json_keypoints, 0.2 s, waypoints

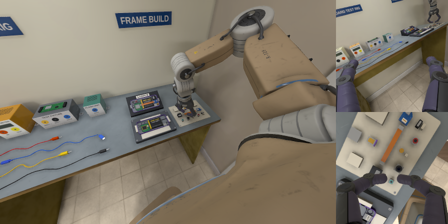R 375 -394 871, 6 -26 -96, -98 -22 0, 16, tips 0 -16 130, 0 16 130. L 171 483 980, 72 -70 -7, -69 -68 -25, 126, tips 0 75 146, 0 -74 147. Base. Head -37 45. Camera 87 -47 1332, 56 -42 -71, -60 -80 0
{"right": {"points": [367.6, -362.2, 986.7, 392.6, -389.8, 871.3, 357.5, -397.7, 871.1], "thumb": [0.0, -16.4, 129.5], "index": [0.0, 16.2, 130.5]}, "left": {"points": [84.9, 566.8, 988.2, 120.5, 433.6, 961.4, 220.9, 533.1, 998.5], "thumb": [0.0, 74.6, 146.0], "index": [0.0, -74.1, 146.5]}, "base": [0.0, 0.0, 0.000], "head": [-0.647, 0.794]}

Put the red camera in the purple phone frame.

{"right": {"points": [360.1, -401.0, 984.7, 380.1, -423.3, 867.2, 344.7, -426.1, 867.1], "thumb": [0.0, -16.4, 129.6], "index": [0.0, 16.5, 130.6]}, "left": {"points": [85.3, 566.7, 988.2, 121.0, 433.6, 961.2, 221.3, 533.0, 998.5]}, "base": [-0.1, 0.1, 0.000], "head": [-0.645, 0.794]}
